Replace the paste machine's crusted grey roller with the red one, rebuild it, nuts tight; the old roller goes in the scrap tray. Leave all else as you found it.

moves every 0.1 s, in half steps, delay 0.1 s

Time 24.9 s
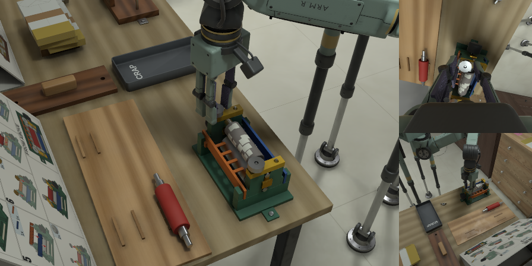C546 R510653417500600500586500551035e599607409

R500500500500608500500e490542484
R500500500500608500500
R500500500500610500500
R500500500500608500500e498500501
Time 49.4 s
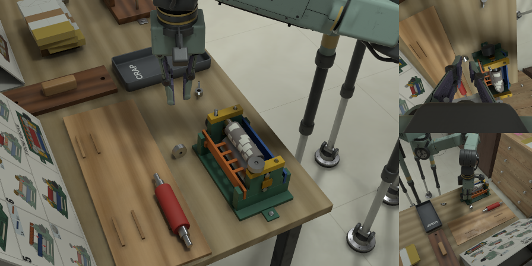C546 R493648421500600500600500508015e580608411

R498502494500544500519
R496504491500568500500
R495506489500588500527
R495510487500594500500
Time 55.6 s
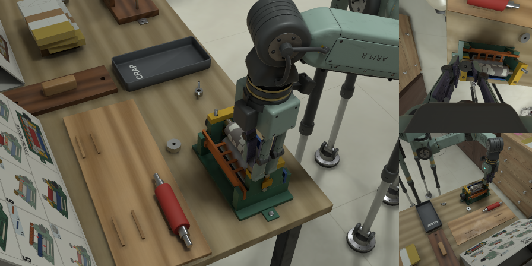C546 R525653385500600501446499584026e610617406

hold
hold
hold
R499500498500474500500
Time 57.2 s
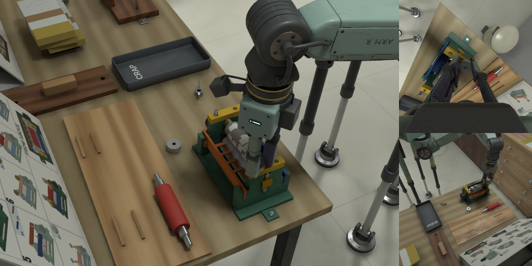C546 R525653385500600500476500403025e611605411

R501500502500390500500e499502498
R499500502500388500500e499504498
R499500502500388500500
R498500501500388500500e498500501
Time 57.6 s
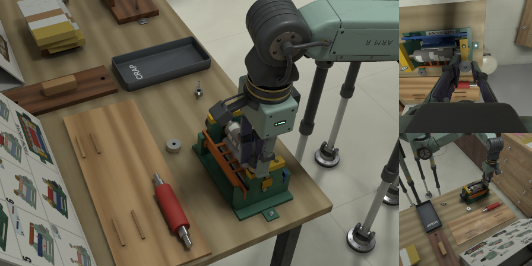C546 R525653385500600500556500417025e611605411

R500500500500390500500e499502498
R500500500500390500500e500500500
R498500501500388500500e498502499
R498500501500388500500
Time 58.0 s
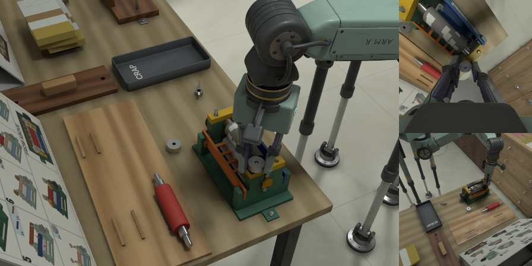C546 R525653385500600500599500486025e611605411

R500500500500388500500e499504498
R500500500500390500500
R500500500500390500500e499504498
R500500500500388500500e499504498
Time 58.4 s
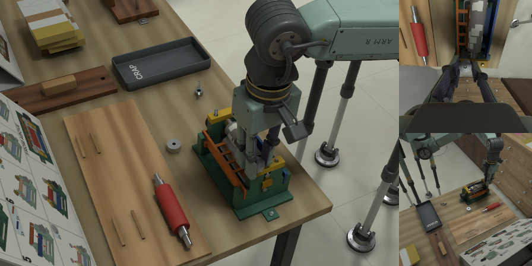C546 R525653385500600500576500564025e611605411

R500500500500390500500
R500500500500414500500
R500500500500456500500
hold
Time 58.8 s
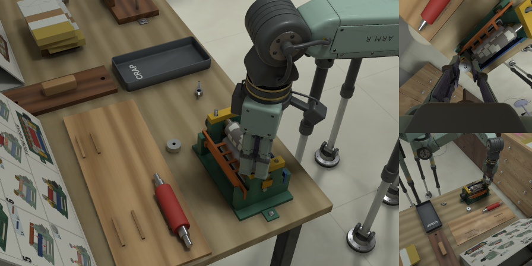C546 R525653385500600500527500596025e611603412

hold
R502500499500508500510
R502500499500522500500
R500500500500556500500
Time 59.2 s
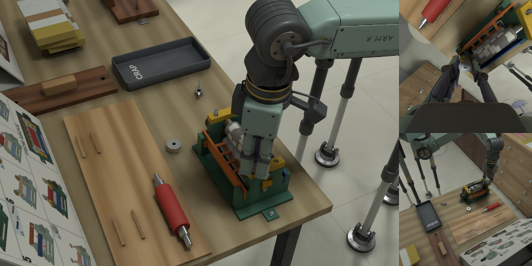C546 R525653385500600500534500594032e611603412

R500500500500590500500
R500500500500606500500
R500500500500606500500e498532486
R498500501500608500500
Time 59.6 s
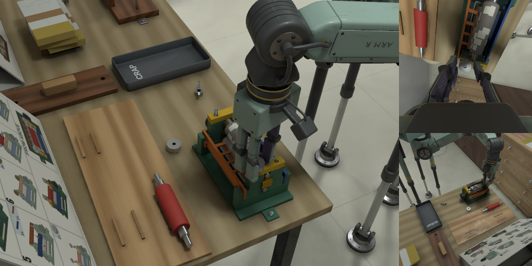C546 R525653385500600500588500548035e611609409

R500500500500610500500
R500500500498608501500
R500500500500608500500
R500500500500608500500
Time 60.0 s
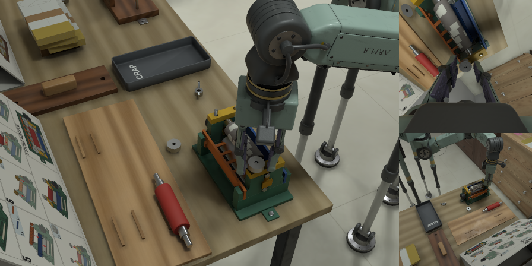C546 R525653385500600500595500468035e610614407

R500500500500608500500e498498501
R500500500500608500500
R500500500500610500500
R500502500500610500500e502496501
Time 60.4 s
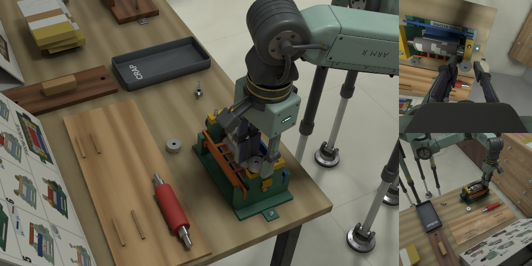C546 R525653385500600500541500409035e610616407

R500500500500608500500
R500498500500606500500
R499502498500608500500e501494502
R499500498500608500500
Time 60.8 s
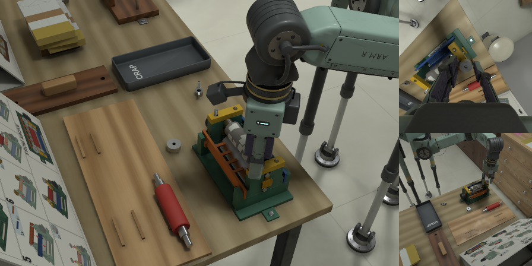C546 R525653385500600500462500408035e610615407

R501498502500608500500e498504499
R500502500500606500500e500500500
R500500500500606500500e503490503
R500498500500608500500
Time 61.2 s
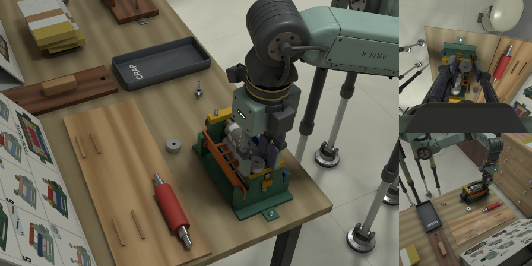C546 R525653385500600500406500465035e610614407

R500500500500606500500e502498501
R500502500500608500500e503492503
R500500500500606500500
R500500500500610500500
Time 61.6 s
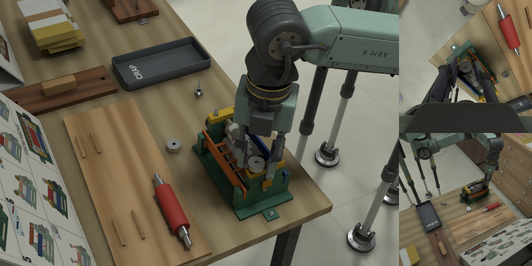C546 R525653385500600500410500544035e610615407

R500500500500600500485
R500500500500554500500
R500500500500502500500
R500500500500446500500
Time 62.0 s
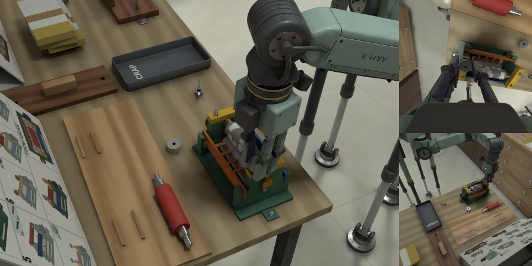C546 R525653385500600500435500576025e609617406

R500500500500408500500
R500500500500394500500
R500500500500392500500
R500500500500390500500
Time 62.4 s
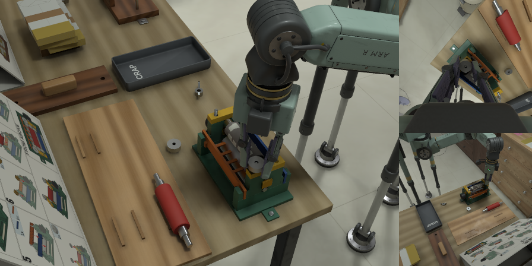C546 R525653385500600500401500511025e610613408

R500500500500392500500
R500500500500390500500e501468512
R500500500500390500500
R500500500500392500500
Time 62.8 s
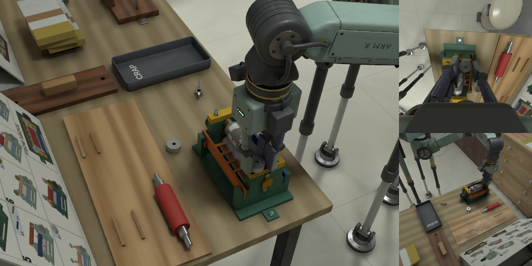C546 R525653385500600500424500435025e611607410

R500500500500390500500e501494502
R500500500500390500500
R500500500500390500500e501492504
R500500500500392500500e502504499
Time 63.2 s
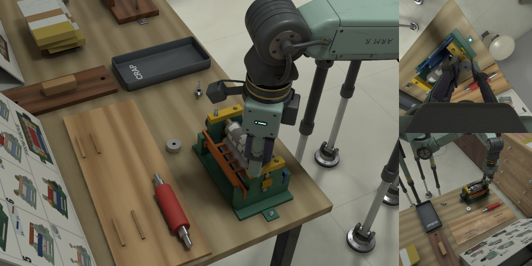C546 R525653385500600500496500400025e611605411

R500500500500390500500
R500500500500392500500e501506498
R500500500500392500500
R501500502500392500500e502504499
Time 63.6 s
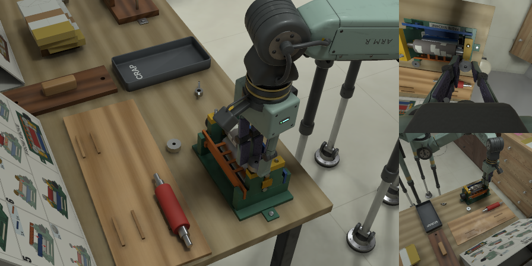C546 R525653385500600500571500430025e611605411

R501500502500390500500e501506498
R501500502500390500500e500500500
R501500502500390500500e499504498
R501500502500390500500
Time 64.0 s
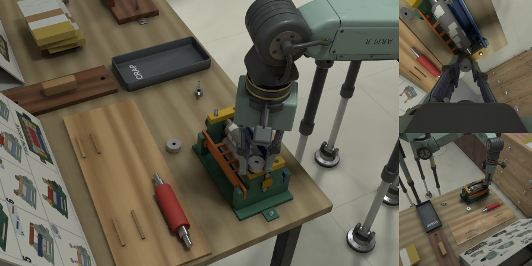C546 R525653385500600500600500504025e611606411

R501500502500390500500e502498501
R501500502500390500500e499504498
R501500502500392500500e500500500
R500500500500392500500e499504498
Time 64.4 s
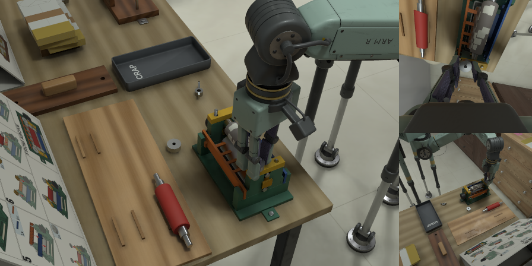C546 R525653385500600500564500577025e611605411

R500500500500398500500
R500500500500438500500
R500500500500478500500
hold
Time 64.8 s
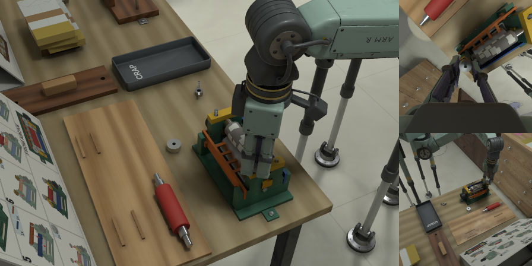C546 R525653385500600500521500598025e611604411

hold
R500500500500508500510
R500500500500522500509
R500500500500556500500
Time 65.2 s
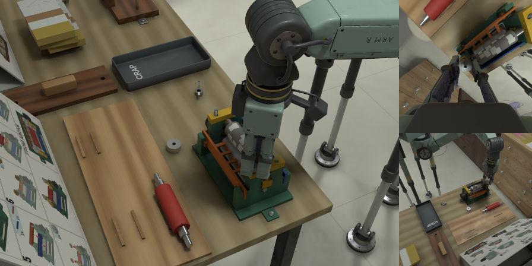C546 R525653385500600500528500596033e611604411

R498500501500592500500e499530488
R500500500500606500500
R500500500500608500500
R500500500500610500500
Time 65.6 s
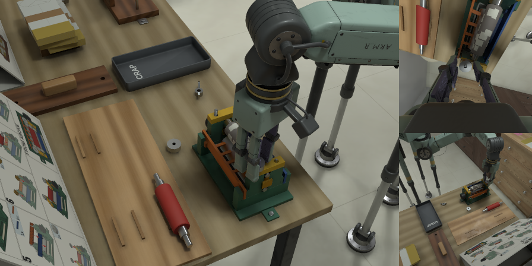C546 R525653385500600500586500552034e610610409

R500502500500610500500
R500500500500608500500
R500500500500610500500
R500500500500610500500e500500500
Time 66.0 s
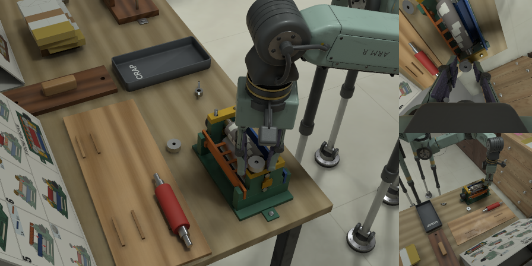C546 R525653385500600500596500472034e610615407

R500502500500610500500
R500500500500610500500e502502499
R500500500500608500500e501492502
R500500500500610500500
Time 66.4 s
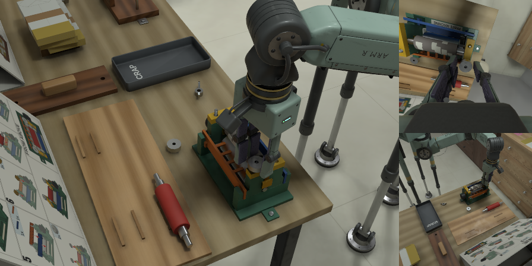C546 R525653385500600500545500411034e610614407

R500500500500610500500
R500500500500610500500e501494502
R500500500500608500500
R500498500500608500500
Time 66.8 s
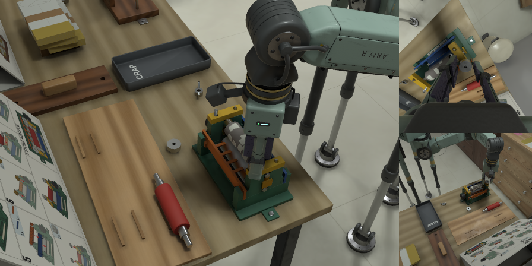C546 R525653385500600500464500407034e610615407

R500502500500610500500e501494502
R500500500500608500500e503486505
R500498500500610500500
R500500500500610500500e502502499
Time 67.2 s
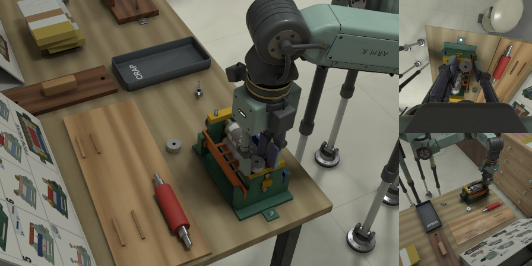C546 R525653385500600500407500463034e609615407

R500502500500610500500e502494501
R500498500500610500500
R500500500500610500500e500500500
R500502500500610500500e503492503
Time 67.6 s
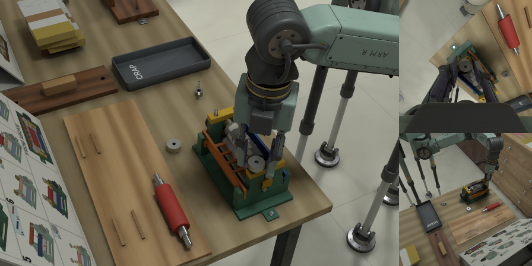C546 R525653385500600500410500544034e610615407

R500500500500600500486
R500500500500556500500
R500500500500500500500
R500500500500448500500
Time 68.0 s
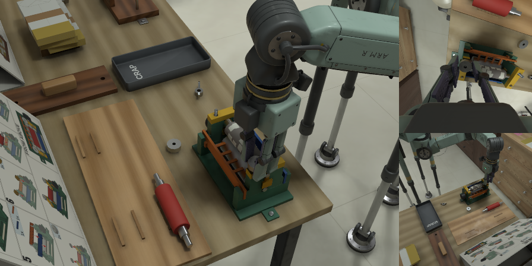C546 R525653385500600500436500577026e610615407

R500500500500408500500
R500500500500394500500
R500500500500390500500
R500498500500390500500
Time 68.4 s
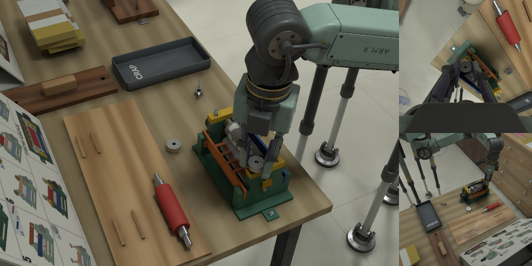C546 R525653385500600500401500513025e610611408

R500498500500390500500e504468514
R500500500500390500500
R500500500500392500500e502484508
R500500500500390500500e501496502
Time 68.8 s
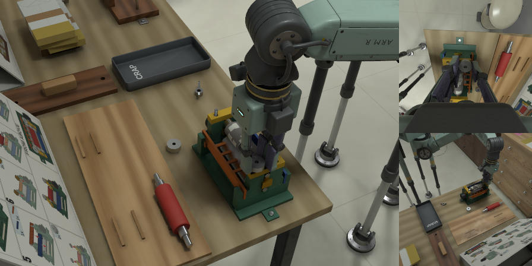C546 R525653385500600500423500436025e611605411

R500500500500388500500e501498502
R500498500500388500500e499504498
R500498500500392500500
R500500500500390500500e501504498
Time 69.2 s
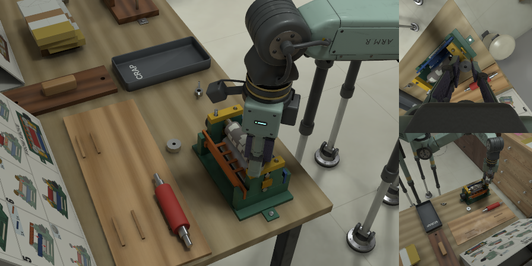C546 R525653385500600500495500400025e611605411

R500500500500390500500
R501500502500392500500e499504498
R501498502500392500500e501508498
R501498502500390500500
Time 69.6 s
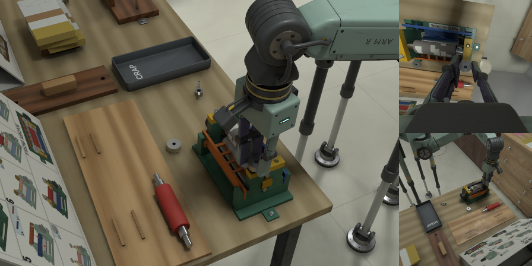C546 R525653385500600500571500429025e611606410

R501498502500390500500e500498500
R501500502500390500500
R501500502500392500500e500502500
R501500502500390500500e499506498
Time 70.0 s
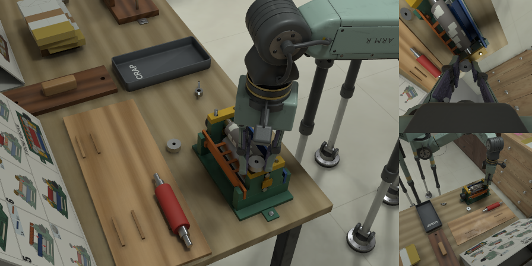C546 R525653385500600500600500504025e611605411

R501498502500392500500e500500500
R501498502500390500500e499504498
R501498502500392500500
R500500500500392500500
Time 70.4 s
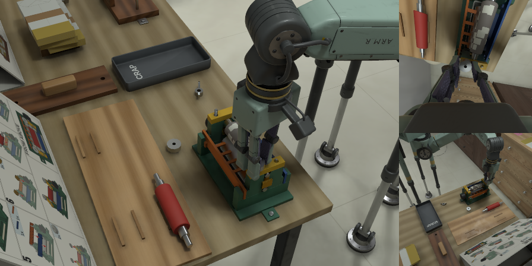C546 R525653385500600500565500576025e611605411

R500500500500398500500e500486506
R500500500500436500500
R500500500500476500500
hold
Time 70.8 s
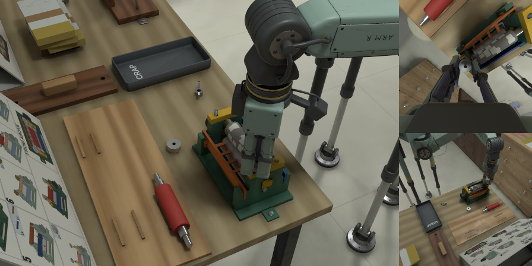C546 R525653385500600500521500598025e611602412

hold
R500500500500508500510
R500500500500522500509
R498500501500556500500
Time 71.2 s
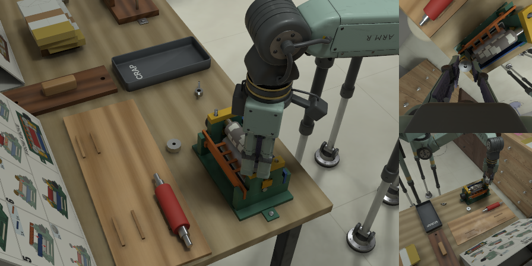C546 R525653385500600500528500596032e611603412

R498500501500592500500e500532485
R500500500500606500500
R500500500500608500500
R500500500500610500500
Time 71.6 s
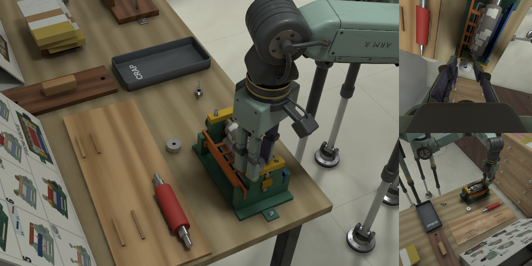C546 R525653385500600500586500552034e610609409

R500500500500610500500
R500500500500608500500
R500500500500608500500
R500500500500608500500e497510497
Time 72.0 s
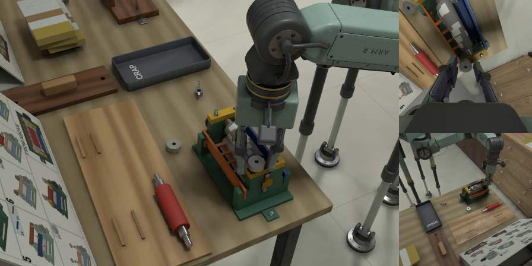C546 R525653385500600500596500471034e610614407

R500500500500608500500e498498501
R500500500500610500500
R500500500500608500500e500498500
R500502500500610500500e501492502
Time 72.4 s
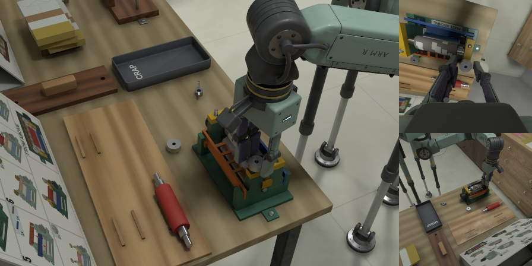C546 R525653385500600500544500410034e610615407

R500500500500608500500
R500500500500608500500e497510497
R500500500500608500500e501494502
R500500500500608500500
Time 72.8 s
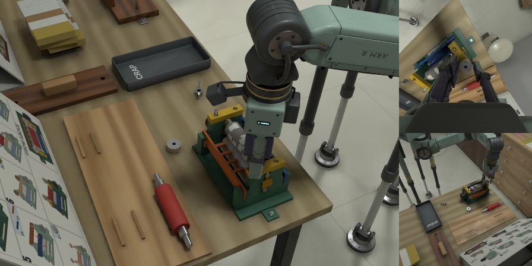C546 R525653385500600500464500407034e610614407

R500500500500608500500e498504499
R500502500500610500500e503492503
R500498500500608500500
R500498500500608500500
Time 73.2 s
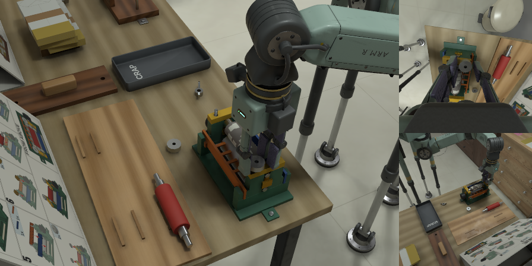C546 R525653385500600500407500463034e610614407

R500502500500610500500e501494502
R500502500500608500500
R500498500500606500500
R500500500500610500500e500500500
